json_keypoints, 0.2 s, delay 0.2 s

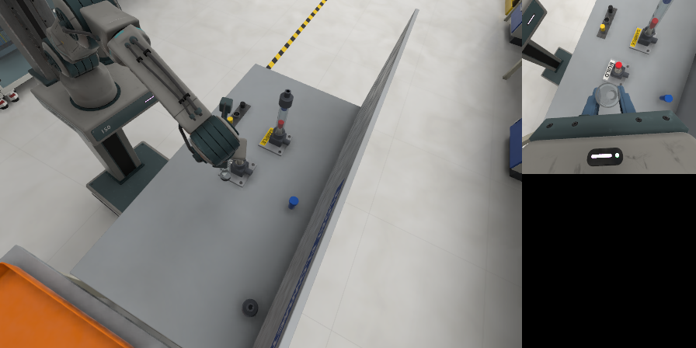R 638 20 1098, -29 42 -86, 83 56 0, 31. Camera 912 -282 1664, -24 46 -85, 81 58 9
{"arm": {"points": [672.4, -30.2, 1200.7, 616.5, 6.1, 1097.7, 658.9, 34.7, 1097.5]}}

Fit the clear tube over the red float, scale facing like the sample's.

{"arm": {"points": [634.9, -32.3, 1207.8, 624.5, 28.8, 1104.6, 644.5, 28.9, 1104.5]}}
